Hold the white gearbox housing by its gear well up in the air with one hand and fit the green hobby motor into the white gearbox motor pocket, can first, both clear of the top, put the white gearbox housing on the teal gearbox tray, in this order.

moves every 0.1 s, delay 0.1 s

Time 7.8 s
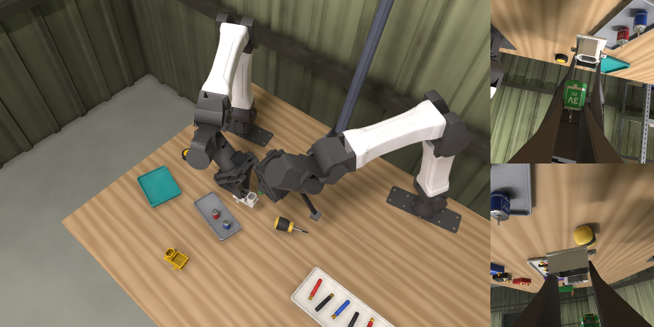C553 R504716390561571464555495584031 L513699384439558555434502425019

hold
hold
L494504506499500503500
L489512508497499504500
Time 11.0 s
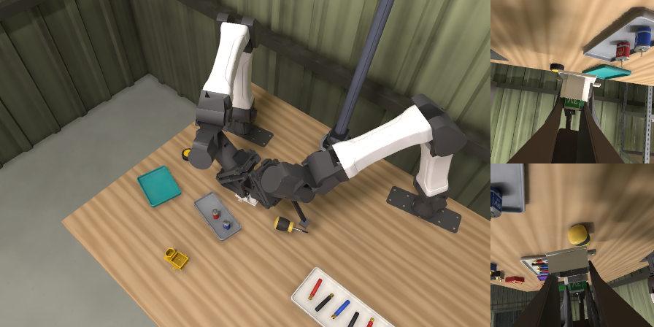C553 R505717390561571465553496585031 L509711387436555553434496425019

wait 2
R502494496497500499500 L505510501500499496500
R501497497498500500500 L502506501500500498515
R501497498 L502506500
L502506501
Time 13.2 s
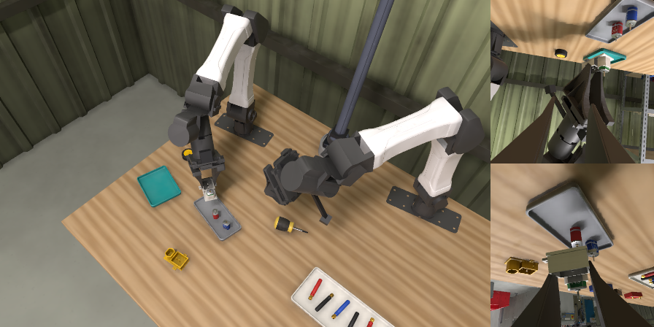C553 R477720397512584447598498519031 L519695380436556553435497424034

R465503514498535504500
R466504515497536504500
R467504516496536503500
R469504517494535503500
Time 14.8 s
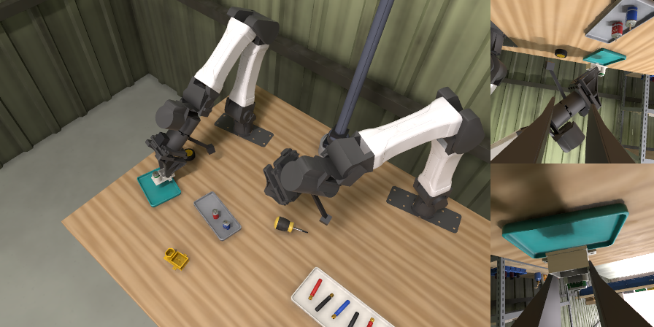C553 R444729413443572461553497416031 L519695380436556553435497424034

R489515496501502501500
R490517497502501501500
R493516498
R495515498
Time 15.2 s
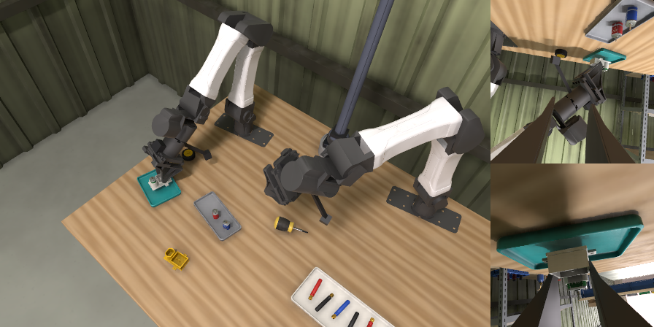C553 R441735412442573464552499415031 L519695380436556553435497424034

R497513499
R497511499
hold
hold
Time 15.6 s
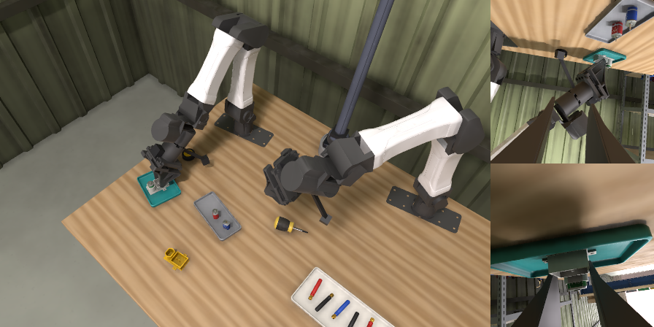C553 R439737410441571462552498415031 L519695380436556553435497424034

hold
R503506504502501499500
R502503502501500499515
R501502503
R502502502501500499500
hold
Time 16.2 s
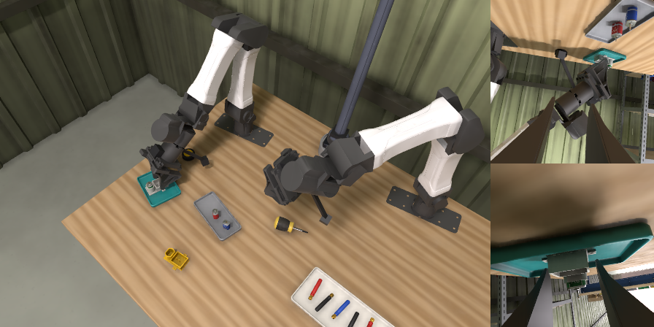C553 R439737410441571462552498415046 L519695380436556553435497424034

R501498502
R504484503500500501500
R507467505499500501500
R514454508
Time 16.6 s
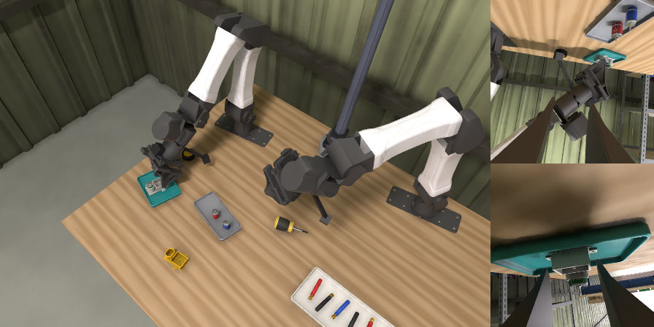C553 R441735411441571462552498415046 L519695380436556553435497424034

R520452512
R523461514
R520472513
R513485509
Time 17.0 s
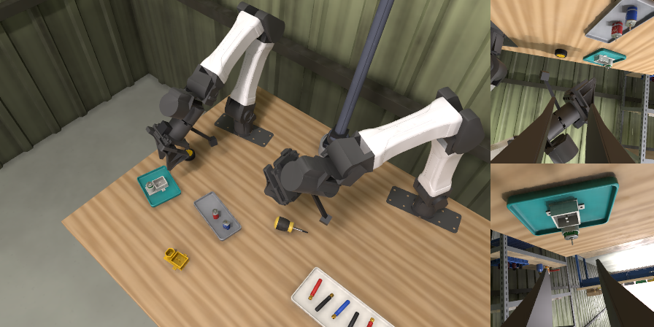C553 R448718415440570461553498415046 L519695380436556553435497424034

R506493505
hold
hold
R500497499
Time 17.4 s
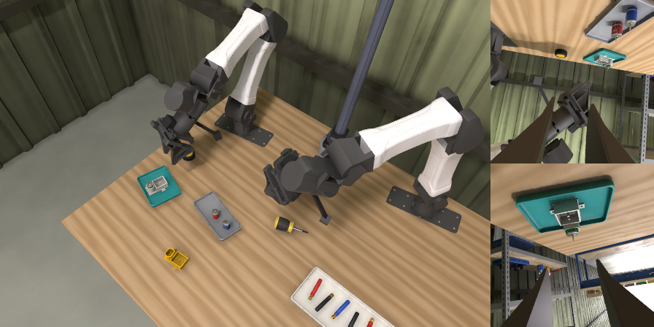C553 R450716417441571462553498415046 L519695380436556553435497424034

hold
hold
hold
hold
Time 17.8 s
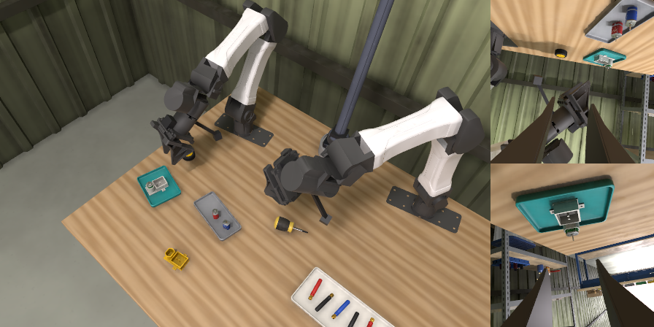C553 R450716417441571462553498415046 L519695380436556553435497424034

hold
hold
hold
hold
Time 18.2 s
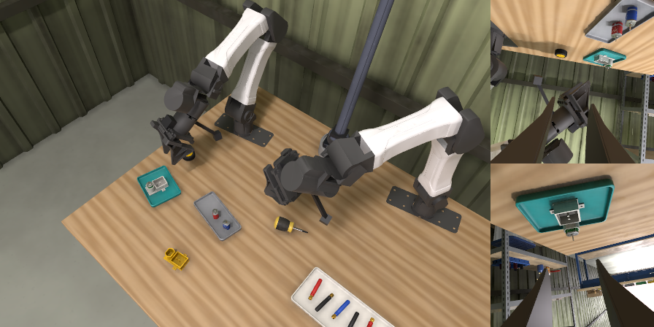C553 R450716417441571462553498415046 L519695380436556553435497424034

done
